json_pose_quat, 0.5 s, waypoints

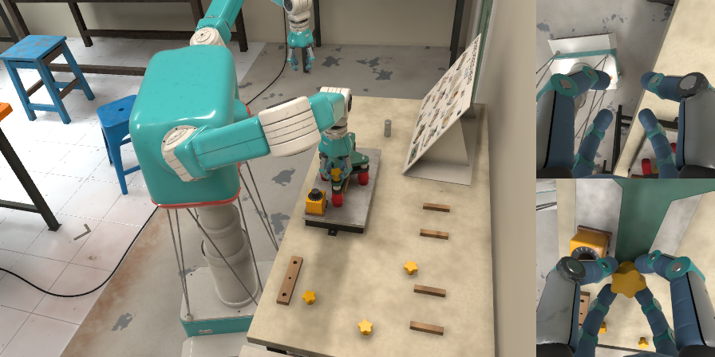R 383 -179 160, -2 -1 -100, 63 -78 -1, 24, tips 0 -19 123, 20 0 123, 0 19 122, -21 0 123. L 337 323 212, -1 0 -100, 77 63 -1, 41, tips 0 27 123, 27 0 123, 0 -27 123, -27 0 124. Base. Camera 290 -1119 983, -7 75 -66, 99 -2 -13
{"right": {"position": [0.383, -0.179, 0.160], "rotation": [0.001, -0.942, -0.334, 0.012], "gripper": 0.024, "thumb": [0.000, -0.019, 0.123], "index": [0.020, 0.000, 0.123], "middle": [0.000, 0.019, 0.122], "ring": [-0.021, 0.000, 0.123]}, "left": {"position": [0.337, 0.323, 0.212], "rotation": [0.003, -0.429, -0.903, 0.004], "gripper": 0.041, "thumb": [0.000, 0.027, 0.123], "index": [0.027, 0.000, 0.123], "middle": [0.000, -0.027, 0.123], "ring": [-0.027, 0.000, 0.124]}, "base": [0.000, 0.000, 0.000]}

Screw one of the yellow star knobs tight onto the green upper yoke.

{"right": {"position": [0.385, -0.179, 0.159], "rotation": [0.007, -0.990, 0.140, 0.010], "gripper": 0.010, "thumb": [0.000, -0.010, 0.119], "index": [0.008, 0.003, 0.118], "middle": [-0.001, 0.010, 0.119], "ring": [-0.007, 0.003, 0.117]}, "left": {"thumb": [0.000, 0.027, 0.124], "index": [0.028, 0.000, 0.123], "ring": [-0.027, 0.000, 0.123]}}
